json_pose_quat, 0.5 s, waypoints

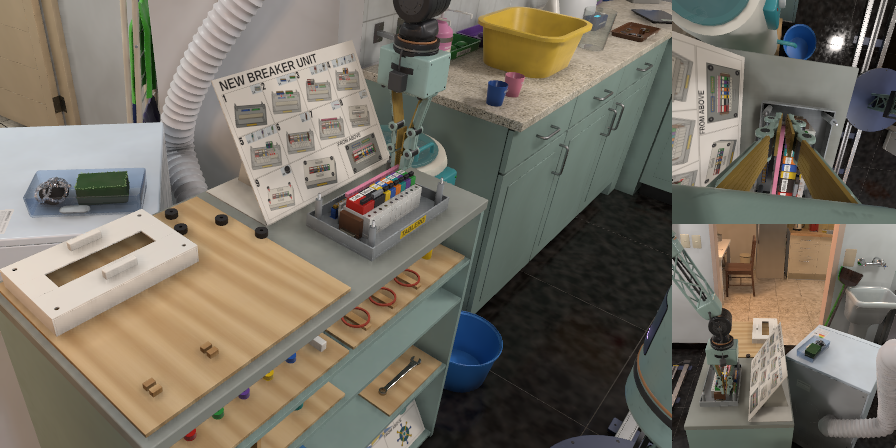R 711 48 924, 0 0 -100, -100 0 0, 8. Base. Camera 84 1038 1511, 52 -65 -55, -75 -65 6
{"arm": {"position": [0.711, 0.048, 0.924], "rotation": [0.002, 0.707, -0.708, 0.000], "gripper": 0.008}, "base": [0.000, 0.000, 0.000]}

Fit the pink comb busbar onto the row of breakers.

{"arm": {"position": [0.711, 0.048, 0.910], "rotation": [0.000, 0.707, -0.708, 0.001], "gripper": 0.000}}
